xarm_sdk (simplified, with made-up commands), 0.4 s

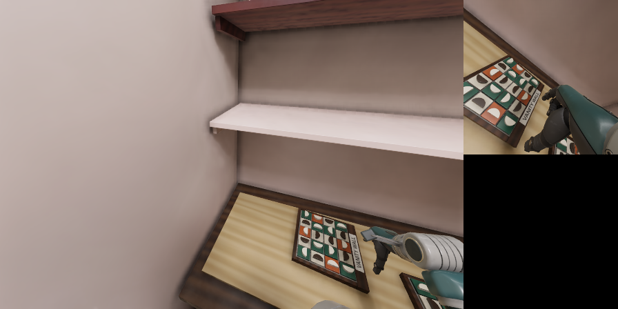R 77 -596 158, -1 -2 -100, 51 -86 1, 62, tips 15 -5 124, 15 100 125, 7 43 74, -10 40 66, -22 39 59. Base. Camera 122 -59 692, 70 -52 -49, -60 -80 0
arm.set_servo_cartesian([77.0, -595.6, 158.3, 179.5, 1.3, 30.7])
arm.set_gripper_position(548)
arm.move_thumb(14.7, -5.5, 124.4)
arm.move_index(14.7, 99.7, 125.2)
arm.move_middle(6.5, 43.2, 73.8)
arm.move_ring(-9.8, 40.2, 65.9)
arm.move_little(-21.7, 38.7, 59.1)
base.move(0.0, 0.0, 0.0)

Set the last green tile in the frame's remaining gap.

arm.set_servo_cartesian([-10.3, -602.4, 160.2, 179.6, 0.1, 31.6])
arm.set_gripper_position(546)
arm.move_thumb(14.8, -5.4, 124.4)
arm.move_index(14.8, 99.6, 125.2)
arm.move_middle(6.5, 43.2, 73.9)
arm.move_ring(-9.8, 40.1, 65.9)
arm.move_little(-21.4, 38.9, 58.4)
base.move(0.1, 0.0, 0.0)
